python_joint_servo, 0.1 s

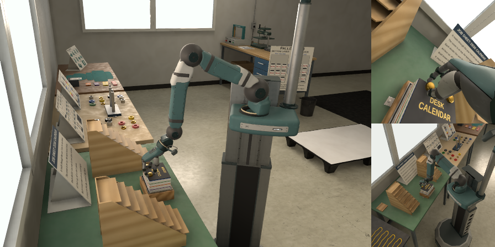R joints 71 56 118 -32 0, 232 -456 961, 0 0 -100, 32 -95 0, 5, tips 8 33 125, 23 61 126, 6 45 70. Torso joints 878. Base. Camera 1455 -83 1750, -91 -16 -38, -18 98 2
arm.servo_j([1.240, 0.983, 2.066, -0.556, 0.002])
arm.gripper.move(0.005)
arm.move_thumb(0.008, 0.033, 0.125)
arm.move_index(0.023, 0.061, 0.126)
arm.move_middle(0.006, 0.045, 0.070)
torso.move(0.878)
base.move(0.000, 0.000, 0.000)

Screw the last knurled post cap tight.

arm.gripper.move(0.000)
arm.move_thumb(0.008, 0.033, 0.124)
arm.move_index(0.023, 0.063, 0.126)
arm.move_middle(0.006, 0.045, 0.069)
